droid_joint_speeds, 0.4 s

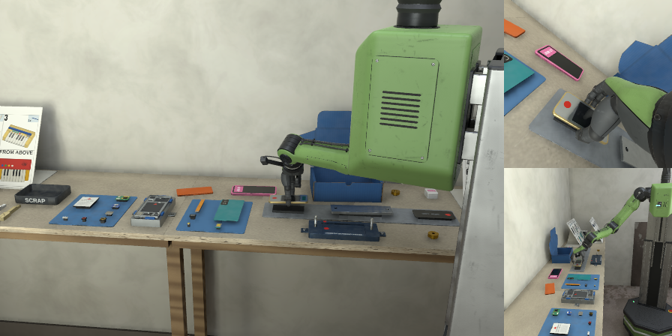R joints 13 36 71 -71 64, 483 -533 49, -3 -2 -100, 35 -93 1, 54, tips 15 11 124, 24 80 125, 6 81 125, -10 41 57. Torso joints 817. Base. Camera -100 837 675, 44 -84 -34, -89 -46 0

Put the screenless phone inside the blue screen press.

[0.02, 0.05, 0.18, -0.24, -0.06, 0.59, 0.000, 0.000, 0.000, 0.000, 0.000, 0.000, 0.000, 0.000, 0.000, 0.000, 0.001, -0.003, 0.000, 0.000, 0.000, 0.000]
